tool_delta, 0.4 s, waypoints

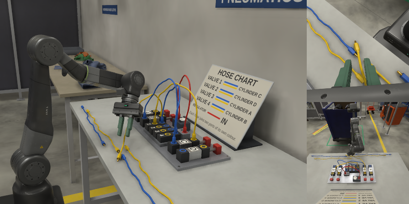R -108 469 1090, -14 81 -57, -95 6 31, 24. Base. Camera 551, 0 30 95, 100 -2 0

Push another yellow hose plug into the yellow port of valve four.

R496496527499506490500 B500500500
